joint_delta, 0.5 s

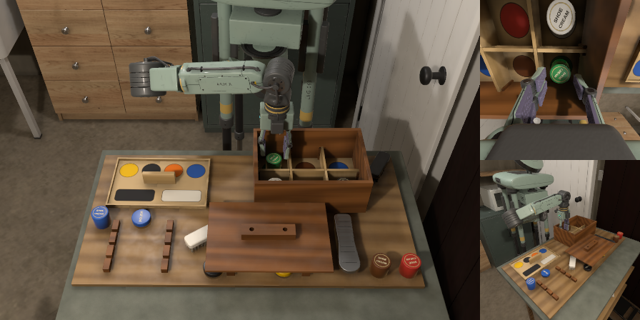R joints 60 103 -56 139 124 -100 78, 475 63 104, 0 0 -100, 16 -99 0, 49. Torso joints 566. Base. Camera 1466 131 1097, -68 -11 -72, -15 99 -1

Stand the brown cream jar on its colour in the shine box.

R432574521373541470483510
